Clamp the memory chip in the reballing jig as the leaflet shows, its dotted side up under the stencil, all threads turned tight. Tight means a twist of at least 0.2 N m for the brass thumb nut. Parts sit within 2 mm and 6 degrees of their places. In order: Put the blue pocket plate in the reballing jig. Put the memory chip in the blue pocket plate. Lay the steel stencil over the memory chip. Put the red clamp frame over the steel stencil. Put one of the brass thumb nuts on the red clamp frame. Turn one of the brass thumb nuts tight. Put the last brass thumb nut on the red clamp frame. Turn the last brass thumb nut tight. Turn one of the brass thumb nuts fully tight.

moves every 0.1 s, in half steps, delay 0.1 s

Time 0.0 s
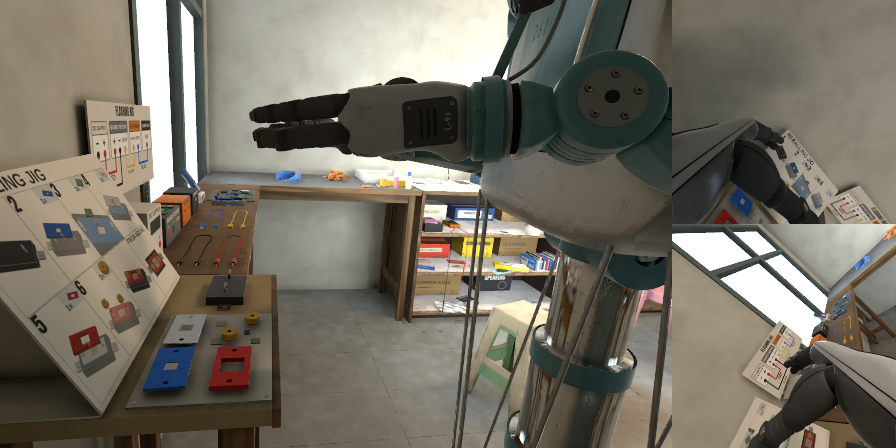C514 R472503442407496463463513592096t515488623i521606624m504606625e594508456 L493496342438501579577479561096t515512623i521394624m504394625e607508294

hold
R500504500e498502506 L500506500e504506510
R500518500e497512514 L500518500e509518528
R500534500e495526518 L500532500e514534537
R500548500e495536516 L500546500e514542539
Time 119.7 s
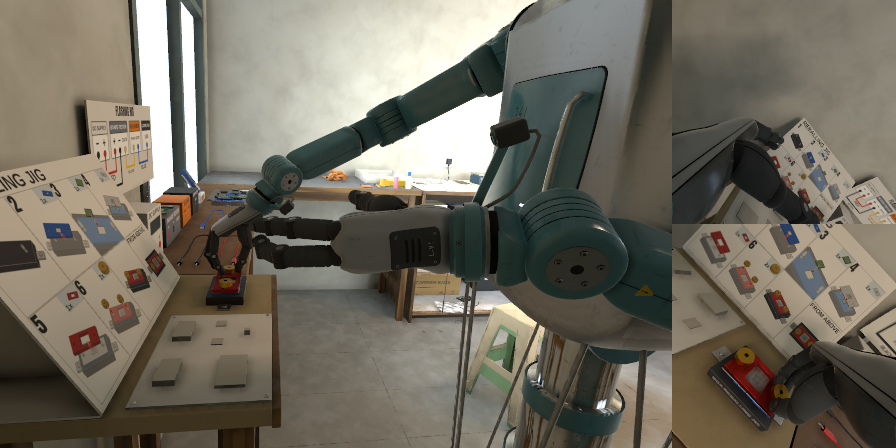C514 R446575442500600500403500475016t513532624i524563625m506564625e528496478 L493521343438501579577479560096t515512623i521394624m504394625e611532312

R500500502500528500500t509531486m500484493
R498498502
hold
hold
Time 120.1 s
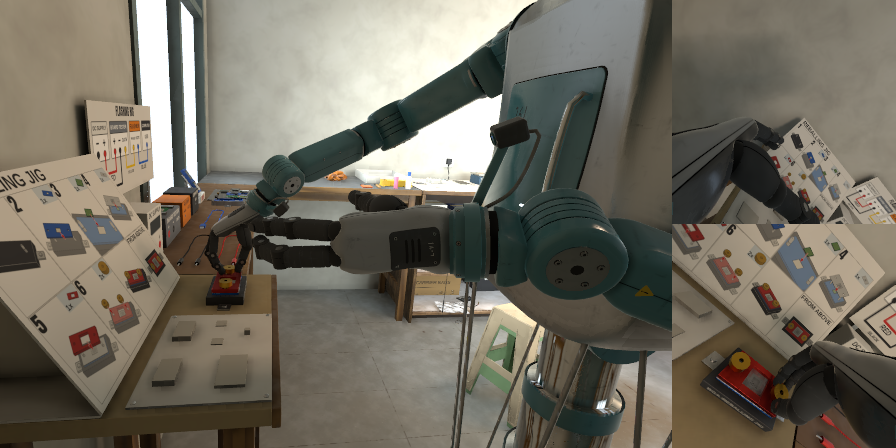C514 R446575442500600500400500491016t511533624i524562625m506565625e529499477 L492521342438501579577479560096t515512623i521394624m504394625e611532312

R500498502500512500500t512531486m499483492
R500498502500522500500
R498498502500518500500
hold
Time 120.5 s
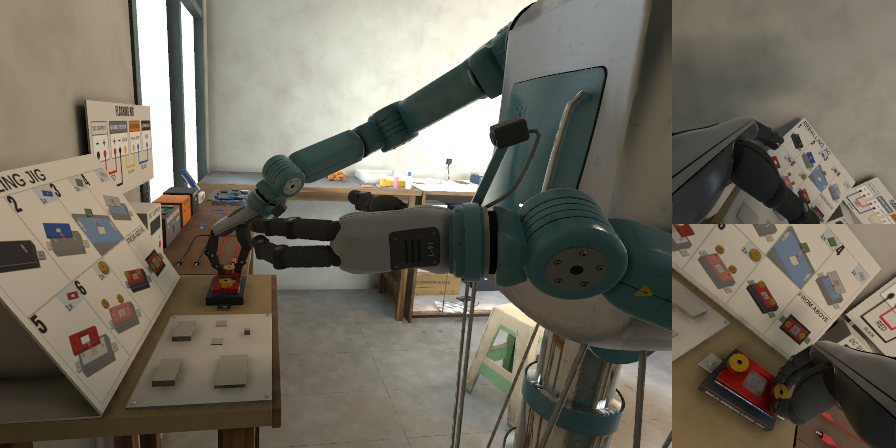C514 R446575442500600500400500498016t511532624i524562625m506565625e530500476 L492521343438501579577479560096t515512623i521394624m504394625e611532312

Rt513531486
hold
hold
R500500502500512500500
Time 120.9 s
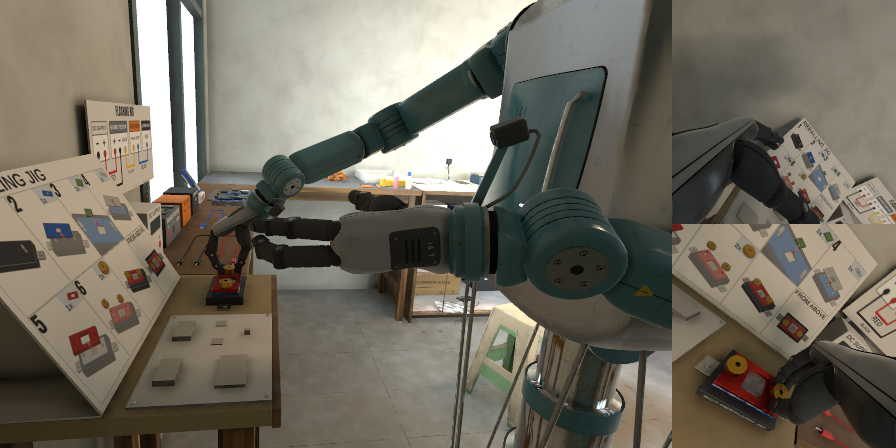C514 R446575442500600500400500501016t512532624i524562625m506564625e530500476 L492521343438501579577479560096t515512623i521394624m504394625e611532312

R500500502500522500500
R500498502500518500500
Rt513532486
hold
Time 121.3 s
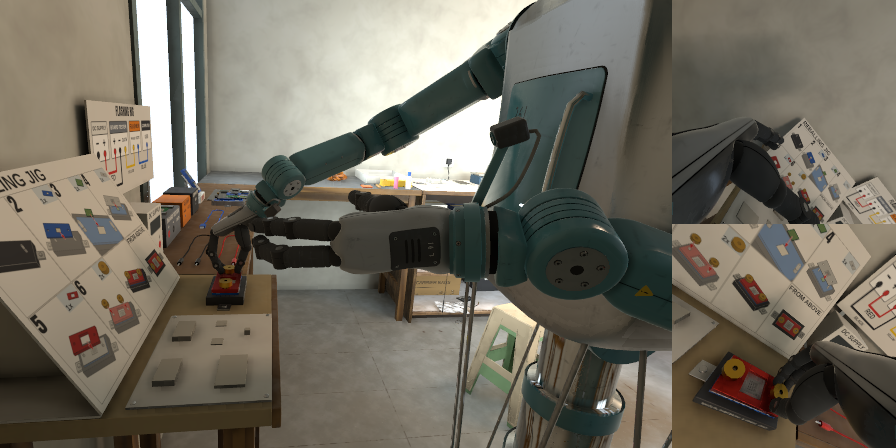C514 R446575442500600500401500511016t512532624i524562625m506564625e530501475 L492521342438501579577479560096t515512623i521394624m504394625e611532312

hold
Rt507517495i498492498m499491497
Rt499500500i500499500m500499500
Rt500499500i500501500m500501500
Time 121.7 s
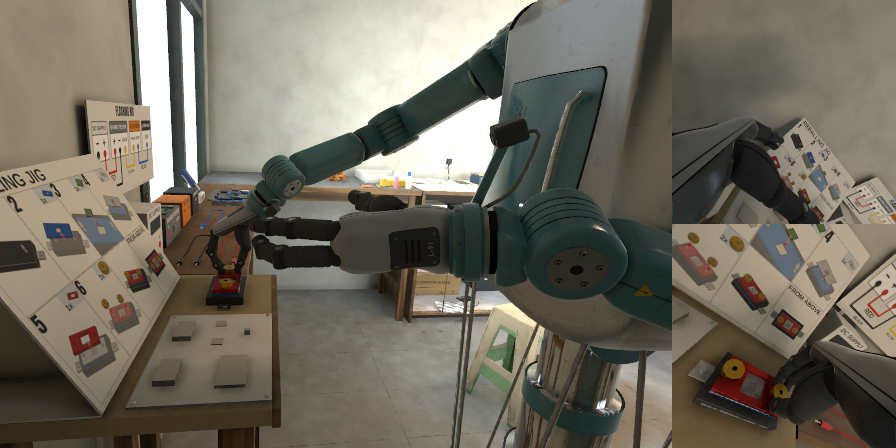C514 R446575442500600500401500511017t513532624i524563625m506565625e530501475 L492521343438501579577479560096t515512623i521394624m504394625e611532312

Rt500499500i500502500m500502500
Rt501499499m500502499
Rt501498500i500502500m500503500
Rt502490500i499509500m500508500
R500500498t502485500i500516499m500513500
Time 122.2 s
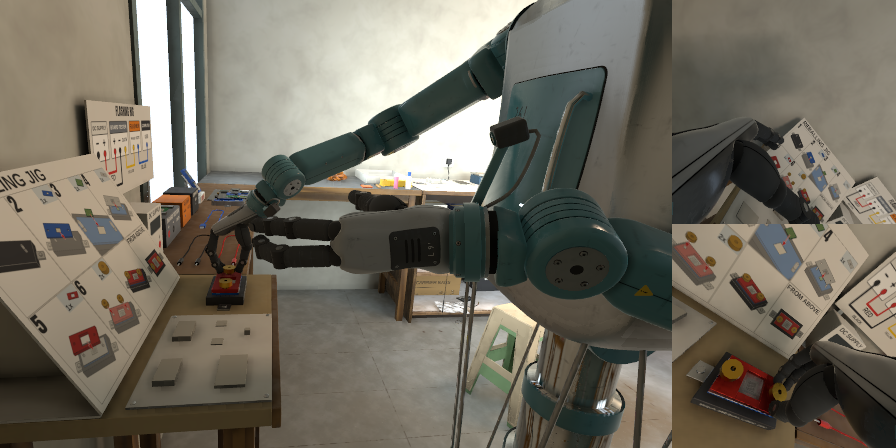C514 R446575443500600500401500512023t512529624i525566625m506568625e530501475 L492521343438501579577479560096t515512623i521394624m504394625e611532312

Rt502483500i499519499m500517500
Rt501488500i500512500m500512500
Rt501493500i500504500m500505500
hold
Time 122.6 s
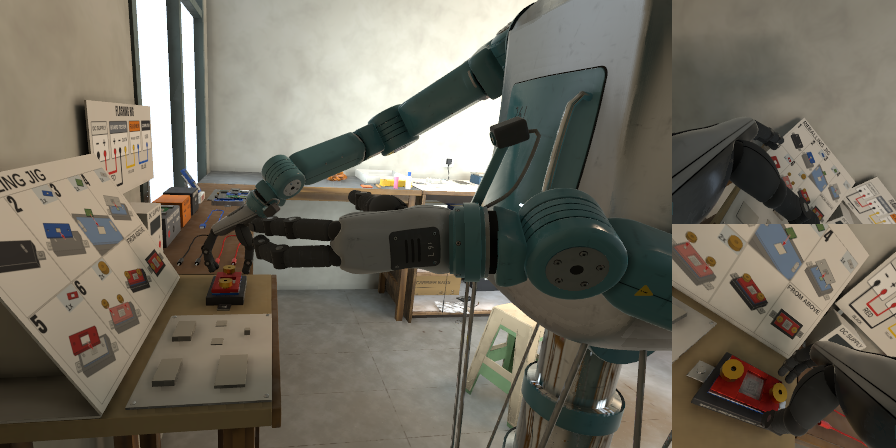C514 R446575443500600500401500512057t514512624i524584625m506584625e530501475 L492521343438501579577479560096t515512623i521394624m504394625e611532312

Ri500499500
hold
R500498500e496492502
R500496500
R500494500
